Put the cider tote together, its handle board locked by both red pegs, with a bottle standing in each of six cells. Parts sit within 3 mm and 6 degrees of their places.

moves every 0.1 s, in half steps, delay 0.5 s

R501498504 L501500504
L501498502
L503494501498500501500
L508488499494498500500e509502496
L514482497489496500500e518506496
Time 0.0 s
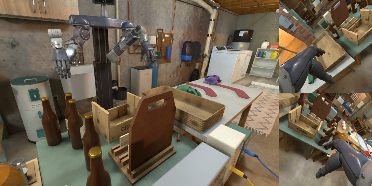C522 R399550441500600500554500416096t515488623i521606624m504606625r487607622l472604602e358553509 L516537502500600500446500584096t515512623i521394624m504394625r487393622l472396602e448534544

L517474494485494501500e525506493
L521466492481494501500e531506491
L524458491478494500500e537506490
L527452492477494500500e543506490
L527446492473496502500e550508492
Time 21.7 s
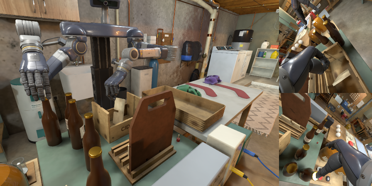C522 R418547365500600500554500416096t515488623i521606624m504606625r487607622l472604602e368556419 L472570406504600496567500575000t515458623i523451625m506450623r490457556l478458551e551519473

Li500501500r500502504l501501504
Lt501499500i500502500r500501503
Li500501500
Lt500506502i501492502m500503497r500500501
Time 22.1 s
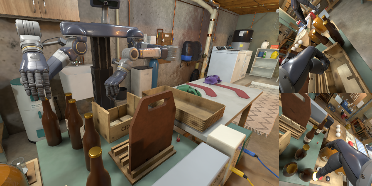C522 R418547365500600500554500416096t515488623i521606624m504606625r487607622l472604602e368556419 L472570406504600496566500575000t515459623i524450625m506449624r490456555l478458550e551519473

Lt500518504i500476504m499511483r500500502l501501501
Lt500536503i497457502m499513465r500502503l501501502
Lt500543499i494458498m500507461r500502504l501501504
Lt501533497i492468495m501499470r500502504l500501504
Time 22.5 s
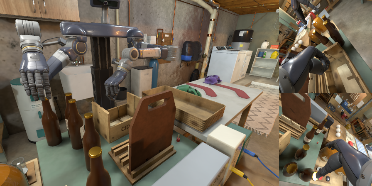C522 R418547365500600500554500416096t515488623i521606624m504606625r487607622l472604602e368556419 L472570406504600496566500575000t515460623i524450625m506448624r490458559l479459554e551519473

Lt500519496i494483495r500500502
Lt500510497i496492497r500500502l500500502
Lt500505499m500498497l500500501
hold
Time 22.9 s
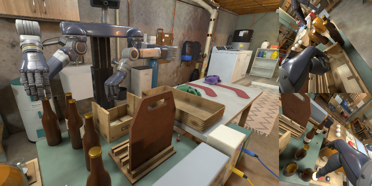C522 R418547365500600500554500416096t515488623i521606624m504606625r487607622l472604602e368556419 L472570406504600496566500575028t515483627i523419629m505461598r490459561l479460555e551519473

Lt500501500r500499501
L501500504500496500500t500485501i500515502
L505504507500486500500t500484501i500519497
L507510508498474501500t500486499i500517495
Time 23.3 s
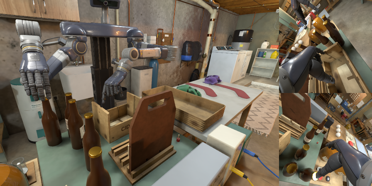C522 R418547365500600500554500416096t515488623i521606624m504606625r487607622l472604602e368556419 L472570406504600496566500575068t515510623i516395624m506458577r490460565l479461559e551519473

L510512509499468503500t500490493i501513484
L510512509501464502500t501488485i501510486
L512514508500462500500t501490484i500503492
L512514508500462500500t500496491i500503496e496504495
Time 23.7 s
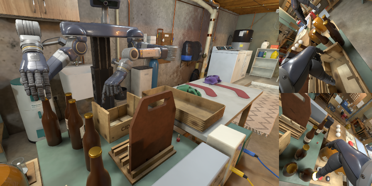C522 R418547365500600500554500416096t515488623i521606624m504606625r487607622l472604602e368556419 L472571406504600496564500577060t515505624i515402625m506457575r490460566l479461560e551519474

L510514509501462502500t499500498i500499500e493502492
L510514509501464502500t499498501i500503499m500500499r500500499l500500499
L510514509501464502500t500497498i500501500r499500500l501500500
L512514508498462501500t500497499i500502499r500500499l500500499
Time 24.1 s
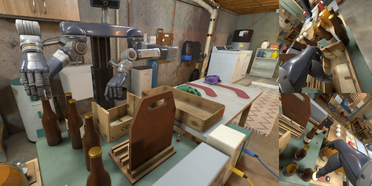C522 R419547365500600500554500416096t515488623i521606624m504606625r487607622l472604602e368556419 L474573407504600497543501590033t516488615i516422609m506457575r490460566l479461560e551520474

L512514510498462501500t500500498r500500501l500500501
L511514511501464502500t500499500i500503499r500500499l499500500
L510514509501464502500t500496500i501506499m501500497r500500498l500500498e482510485
L512514508500462500500t500501500i500501500m500500501r499500500l501500500e481508484
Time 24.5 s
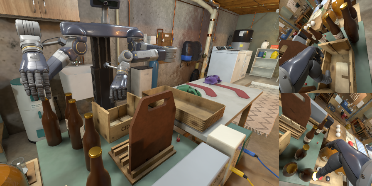C522 R418547365500600500554500416096t515488623i521606624m504606625r487607622l472604602e368556419 L477577409503600499516501599030t515485609i516423608m506457574r490460566l479461559e550522472

L512514508500462500500t501501499i500497501m500500501r500500501l501500501e479512484
L512514508501462502500e480514486
L512514508501464502500i500497500
L511514511500464500500
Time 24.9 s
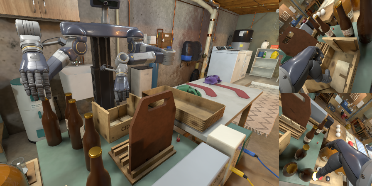C522 R418547365500600500554500416096t515488623i521606624m504606625r487607622l472604602e368556419 L479580411502600499488501599027t516483608i516425607m506457574r490460566l478461559e547526470

L512514510500462500500
L510524509501464502500
L509544507501466502500e478528493
L507562508500476500500e482530498
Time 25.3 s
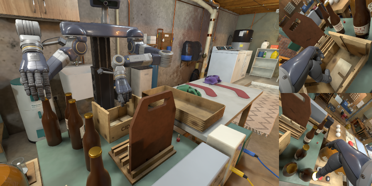C522 R418547365500600500554500416096t515488623i521606624m504606625r487607622l472604602e368556419 L482584412501600500459501591028t516483607i516424608m506457574r490460566l479461560e542529467

L507570506500488500500e487534505
L501566504500496500500e489532506
L499558503e491526505
L501540502
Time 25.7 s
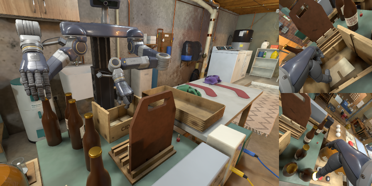C522 R418547365500600500554500416096t515488623i521606624m504606625r487607622l472604602e368556419 L484589413500600500436500577028t516483607i516423607m506457574r490460566l479461560e538534465

L501516502
L501502502
hold
hold
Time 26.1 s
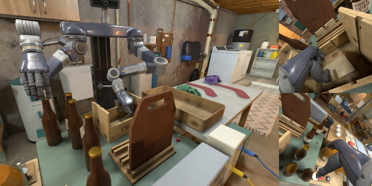C522 R419547365500600500554500416096t515488623i521606624m504606625r487607622l472604602e368556419 L485603414500600501429500571028t516483607i516423607m506457574r490460566l479461560e535541466

hold
L501512502
L501526504
L503532503
L503530501498500501500
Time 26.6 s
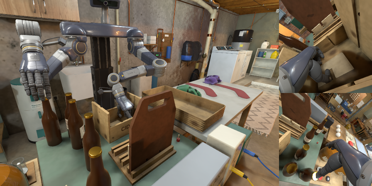C522 R418547365500600500554500416096t515488623i521606624m504606625r487607622l472604602e368556419 L485607414500600500429500571028t516483607i516423607m506457574r490460566l479461560e535542466

L501518502
hold
hold
hold
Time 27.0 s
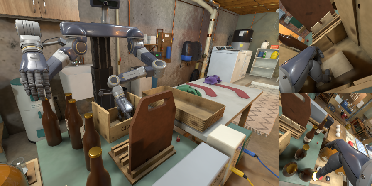C522 R418547365500600500554500416096t515488623i521606624m504606625r487607622l472604602e368556419 L485612414500600501429500571028t516483607i516423607m506457574r490460566l479461560e534545467

hold
L501500504
hold
L501500502
Lt499500500
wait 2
L501502502503500501500
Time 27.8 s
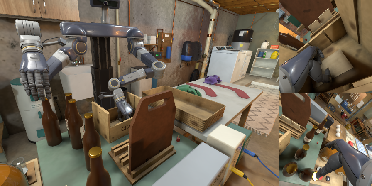C522 R418547365500600500554500416096t515488623i521606624m504606625r487607622l472604602e368556419 L485615414500600500429500571028t516483607i516423607m506457574r490460566l479461560e534546468

L501504504506500504500
L501502504505500507500
hold
Li499500501
Lt500499499
hold
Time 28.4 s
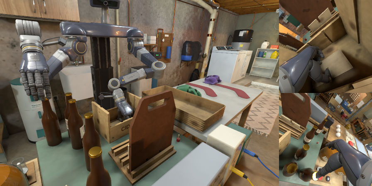C522 R418547365500600500554500416096t515488623i521606624m504606625r487607622l472604602e368556419 L485615414499600502429497571028t516483607i517423607m506457574r490460566l479461560e534546468

hold
Lt501496500i501505501
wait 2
L499500503t500498500i500505500
Lt500498500i500505500
Lt500500501i500505500
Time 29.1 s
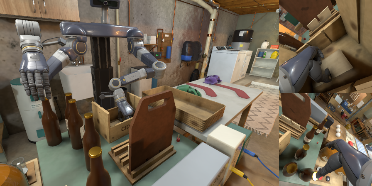C522 R418547365500600500554500416096t515488623i521606624m504606625r487607622l472604602e368556419 L485615414497600503429496571026t516482606i516424607m506457574r490460566l479461560e535546469

Lt500501500i500501500
Lt500498499i500503499m500500498r500500498l500500498
Lm500500497r500500497
Lt500496499i501504499m500500497l500500497
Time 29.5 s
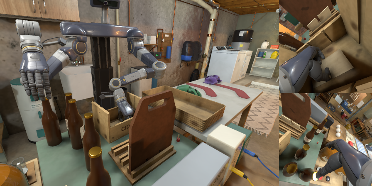C522 R418547365500600500554500416096t515488623i521606624m504606625r487607622l472604602e368556419 L485615414497600503429496571019t517478606i517431608m506457574r490460566l479461560e535546469

L501502502i501505499m500500497r500500497
Lt500496499i501506498m500500497r500500497l501499497
Lm500500497
L501502502m500500497r500500497l501499498
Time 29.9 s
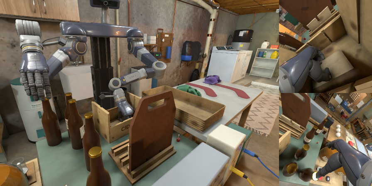C522 R418547365500600500554500416096t515488623i521606624m504606625r487607622l472604602e368556419 L485615414497600503429496571019t517478606i517432608m506457573r490460565l479461559e535546469

Lm500500497l500500498
Lm500500497r500499497l500500498
hold
L501496502m500499497r500499498l500499498
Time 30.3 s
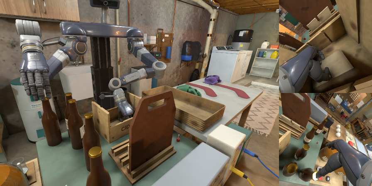C522 R418547365500600500554500416096t515488623i521606624m504606625r487607622l472604602e368556419 L485615414497600503429496571018t517477606i517431608m506456569r490460561l479460555e535546469

L501492502
L501488502r499499498
L501482502
L498480501
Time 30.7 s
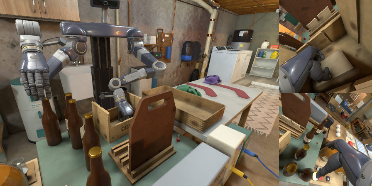C522 R418547365500600500554500416096t515488623i521606624m504606625r487607622l472604602e368556419 L485615414497600503429496571018t517477606i517431608m506456566r490459559l479460553e535546469

L497480499
L498484501
L501492502
hold
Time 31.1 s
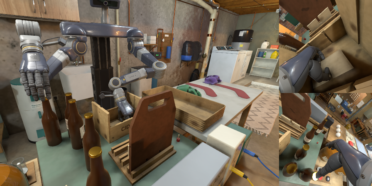C522 R418547365500600500554500416096t515488623i521606624m504606625r487607622l472604602e368556419 L485613414497600503430495571018t517477607i517432608m506455563r490458557l479459552e535546468

hold
hold
hold
hold
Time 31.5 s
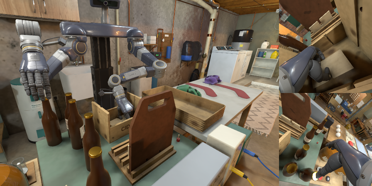C522 R418547365500600500554500416096t515488623i521606624m504606625r487607622l472604602e368556419 L484610413497600503429496571018t517477607i517432608m506455563r490458556l478459551e535545468

Ri501500500r500492501l500499501
Ri502500500m501500500r500462496l502480507
Rm502500500r502437471l505448499
Ri502500500m502500500r502445450l507437472
Rr502471451l505457452
Rr501494471
hold
Rr501501497
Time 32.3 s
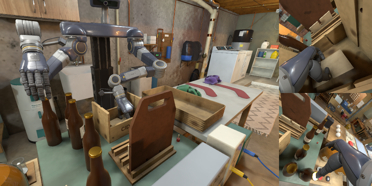C522 R418547365500600500554500416096t515488623i522605624m504606625r487583622l473593607e368556419 L485610413497600503429496571018t517477607i517432608m506455563r490458556l478459551e535545468

Rt500508501i500489501m500492500r500501498l501500498 L498484501
Rt500512501i500485501m500488500 L495458498e498480488
Rt500512501i500486500m500488500 L492440495e498470484
Rt500512500i500489500m500488500l500500499 L492432495e498468484
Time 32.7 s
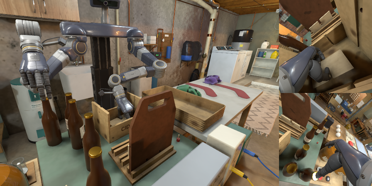C522 R418547365500600500554500416096t515488623i524605624m506606625r490540568l478539563e368556419 L485610413497600503429496571018t517477607i517432608m506455563r490458556l478459551e535545468

Rt500513500i500488500m500488500 L492430495501498504500e497472486
Rt500513500i500487500m500488500 L493430494503494507500e498474488
Rt500512500i500488500m500488500 L496442495504490511500e500484494
Rt500511500i500489500m500488500 L497460499504486516500e504494500
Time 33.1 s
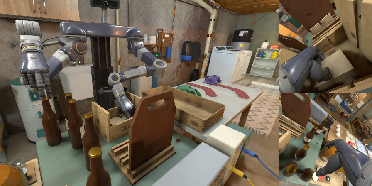C522 R419547365500600500554500416083t515497624i524593626m506597625r490540566l479539560e368556419 L484604413497600503429496571018t517477607i517432608m506455563r490458556l478459551e535541466

Rt500510500i500495500m500488500 L501474502504484518500
Rt500508500i500496500m500495500 L503478501505484519500
R505496509499496498500t500502500m500496500e494498502 L503480501505484519500
R511494519499490496500i500499500m500499500e486494507 L503482501504484518500
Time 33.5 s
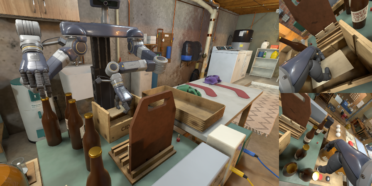C522 R418547365500600500554500416054t515511624i524578625m506583625r490540566l479539560e368556419 L482589411493600504427492568018t517477607i517432608m506455563r490458556l478459551e535536464

R519490529497484493500t500504499i500497499m500496499e479492512 L503482501504484518500
R526486535495480491500t500502500i500499500m500499500e477490513 L501480504504484518500
R530486540494476489500t500505499i500497499m500498499e485498512 L501480504504486518500
R531486544496474489500t500499500i500501500m500501500e499508509 L503482501504486518500
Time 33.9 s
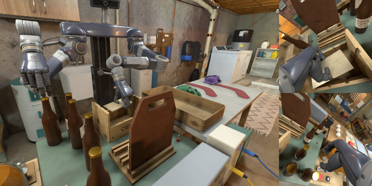C522 R419547365500600500554500416033t515523624i524571625m506571625r490540566l479539560e368556419 L481583410479598506422479559018t517477607i517432608m506455563r490458556l478459551e537536465

R531484544496474489500t500499500i500501500e507514506 L503482501505484519500
R533484543496474489500e510514503 L501480502505484519500
R533486543496474489500e511514502 L501480504504484518500
R533486541495474487500e512514504 L501482504504484518500
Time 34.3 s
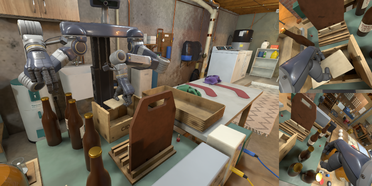C522 R423545371506600498564495424029t515525624i524568625m506569625r490540566l479539560e363554422 L481579410465594506419467548018t517477607i517432608m506455563r490458556l478459551e538538467

R531486542495474487500 L501482502504484518500
R531484544496474489500 L501482502503486518500
R533486543496474489500 L501482504503486520500
R533486541496474489500 L501480504505484519500
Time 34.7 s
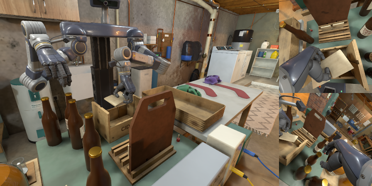C522 R431542380515599496577486438030t515524624i524569625m506569625r490540566l479539560e365557423 L481575410451587505420453537018t517477607i517432608m506455563r490458556l478459551e540539468

R531484542496474489500 L501480502504484518500
R533486541496474489500 L501482502504486518500
R533486541496474489500 L501482504504484518500
R533486543496474489500 L501482504505484519500
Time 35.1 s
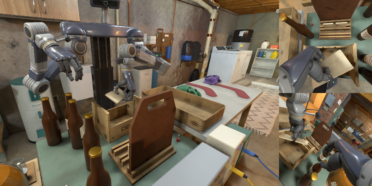C522 R438539389524597497586477455030t515524624i524569625m506570625r490540566l479539560e368560423 L480571410439580501423441526018t517477607i517432608m506455563r490458556l478459551e541542470

R531486544496474489500 L501482504505484519500
R533486541496474489500 L500482504504484518500
R533486541496474489500e515504494 L500482504504486518500e505506509
R533486541496474489500e514504493 L500482504504486518500
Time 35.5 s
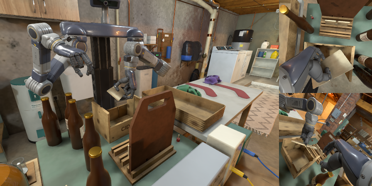C522 R446536397533594499591468474030t515524624i524569625m506570625r490540566l479539560e372562422 L480566410429570496430430515018t517477607i517432608m506455563r490458556l478459551e541544472

R533486541496474489500 L501482504504484518500
R535490542496474489500 L500482504505484519500
R537504537496478489500 L499482503504486518500
R539524530497486493500 L499486503504488516500
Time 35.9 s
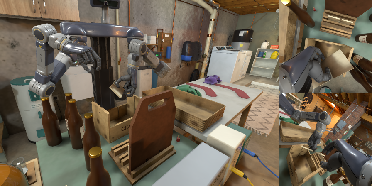C522 R453533406541591503591460494030t515524624i524569625m506570625r490540566l479539560e376564421 L479562410421560489439421504018t517477607i517432608m506455563r490458556l478459551e541546474

R534534522499492496500 L500490504502492512500
R524534512 L500494504
R514524508
hold
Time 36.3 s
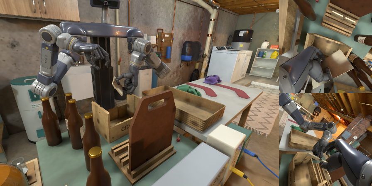C522 R462531416548587509586451515030t515524624i524569625m506570625r490540566l479539560e381566420 L479558410415548480452412493018t517477607i517432608m506455563r490458556l478459551e542549476

R501500502
hold
hold
hold
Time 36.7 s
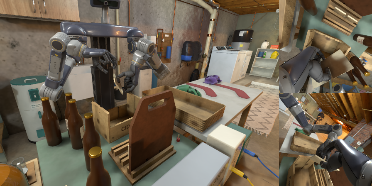C522 R467538419549587511585450518030t515524624i524569625m506570625r490540566l479539560e385571425 L479556410413544478457410490018t517477607i517432608m506455563r490458556l478459551e541550477

hold
Lt500496498i501505499r500499499l500499499
R501498504
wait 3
R510516505t500504500i500496500m500496500
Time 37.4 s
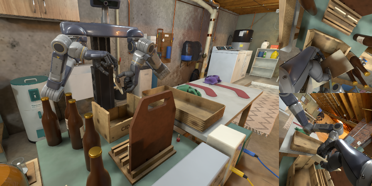C522 R468538419549587511585450518030t515524624i524569625m506570625r490540566l479539560e385572425 L479556410413544478457410491018t517477607i517432608m506455563r490458556l478459551e541550477

R519530506
R524534506i500496500m500496500
R521530505501502502500t500503500i500496500m500496500
R512518504t500503500i500496500m500496500
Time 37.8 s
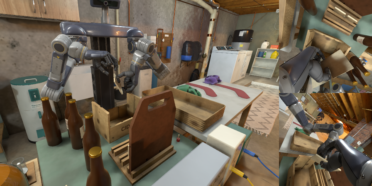C522 R468538419549587511585450518030t515524624i524569625m506570625r490540566l479539560e385571425 L479556410413544478457410491018t517476607i517431608m506455563r490457555l478458551e541550477

Ri500496500m500496500
Rt500503500i500496500m500496500
Rt500503500i500496500m500496500
Rt500503500i500496500m500496500
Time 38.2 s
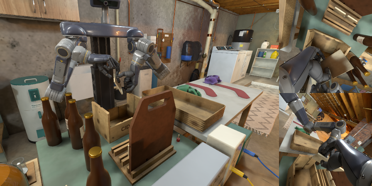C522 R472545419549587511585450518022t515528624i524565625m506565625r490540566l479539560e388576430 L479556410413544478457410491018t517476607i517431608m506455563r490457555l478458551e541550477

Rt500503500i500496500m500496500
Rt500503500i500495500m500496500
Rt500504500i500495500m500496500
Ri500495500m500496500
